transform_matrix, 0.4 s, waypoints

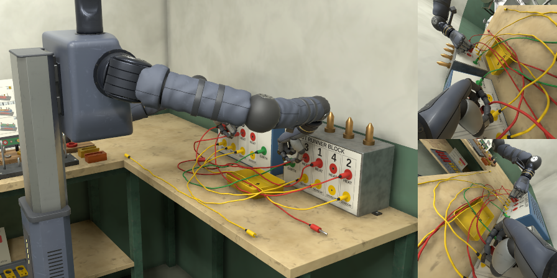R 615 -171 963, 15 1 -99, -22 97 -3, 0, tips 18 37 107, 19 52 108, 7 43 68, -10 42 61, -22 40 55. L 593 165 962, 38 7 -92, -18 98 0, 0, tips 18 -39 106, 19 -51 108, 7 -45 62, -10 -43 56, -22 -42 51. Base. Camera -403 -1475 1542, 46 84 -29, 87 -49 0
right matrix: -0.963 -0.222 0.154 0.615 -0.224 0.975 0.008 -0.171 -0.152 -0.026 -0.988 0.963; gripper: 0.000; thumb: 0.018 0.037 0.107; index: 0.019 0.052 0.108; middle: 0.007 0.043 0.068; ring: -0.010 0.042 0.061; little: -0.022 0.040 0.055
left matrix: -0.909 -0.180 0.377 0.593 -0.168 0.984 0.065 0.165 -0.383 -0.004 -0.924 0.962; gripper: 0.000; thumb: 0.018 -0.039 0.106; index: 0.019 -0.051 0.108; middle: 0.007 -0.045 0.062; ring: -0.010 -0.043 0.056; little: -0.022 -0.042 0.051
base: 0.000 0.000 0.000

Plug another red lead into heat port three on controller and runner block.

right matrix: -0.959 -0.222 0.175 0.620 -0.224 0.975 0.011 -0.170 -0.173 -0.028 -0.985 0.963; thumb: 0.019 0.049 0.100; index: 0.021 0.041 0.101; middle: 0.007 0.044 0.066; ring: -0.010 0.042 0.059; little: -0.022 0.040 0.053
left matrix: -0.906 -0.180 0.382 0.599 -0.168 0.984 0.067 0.164 -0.388 -0.003 -0.922 0.962; thumb: 0.020 -0.055 0.096; index: 0.022 -0.036 0.096; middle: 0.007 -0.045 0.063; ring: -0.010 -0.043 0.057; little: -0.021 -0.042 0.051
